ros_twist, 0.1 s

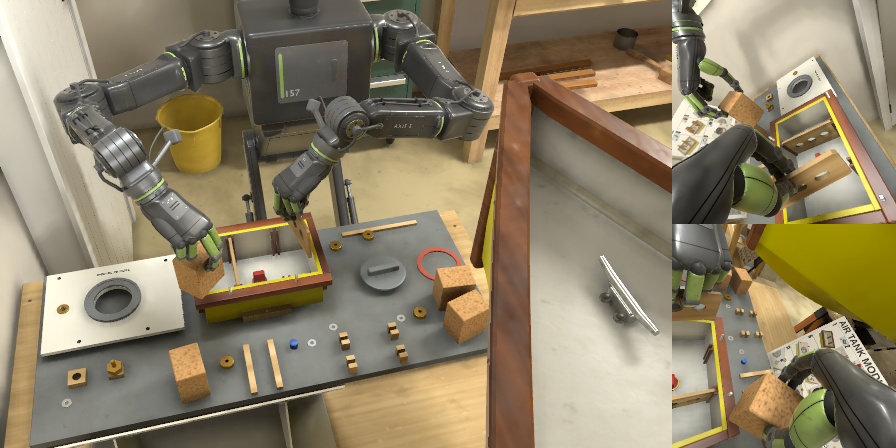R 554 -305 250, 0 0 -100, 67 74 0, 48, tips 16 15 124, 24 77 125, 6 77 125, -10 43 56, -22 42 50. L 446 -112 213, 1 0 -100, -24 97 0, 0, tips 15 -38 124, 25 -52 126, 6 -53 125, -10 -42 56, -22 -42 51. Base. Camera 1369 -256 1095, -69 17 -70, 23 97 1

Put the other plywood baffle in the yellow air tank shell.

right_twist: {linear: {x: 0.000, y: 0.000, z: 0.000}, angular: {x: 0.00, y: 0.00, z: 0.00}}
right_gripper: {position: 0.033}
right_thumb: {thumb_x: 0.000, thumb_y: 0.000, thumb_z: 0.000}
right_index: {index_x: 0.000, index_y: 0.000, index_z: 0.000}
right_middle: {middle_x: 0.000, middle_y: 0.000, middle_z: 0.000}
right_ring: {ring_x: 0.000, ring_y: 0.000, ring_z: 0.000}
right_little: {little_x: 0.000, little_y: 0.000, little_z: 0.000}
left_twist: {linear: {x: -0.027, y: -0.068, z: -0.029}, angular: {x: 0.01, y: 0.00, z: -0.58}}
left_gripper: {position: 0.000}
left_thumb: {thumb_x: 0.000, thumb_y: 0.000, thumb_z: 0.000}
left_index: {index_x: 0.000, index_y: 0.000, index_z: 0.000}
left_middle: {middle_x: 0.000, middle_y: 0.000, middle_z: 0.000}
left_ring: {ring_x: 0.000, ring_y: 0.000, ring_z: 0.000}
left_little: {little_x: 0.000, little_y: 0.000, little_z: 0.000}
cmd_vel: {linear: {x: 0.000, y: 0.000}, angular: {z: 0.00}}
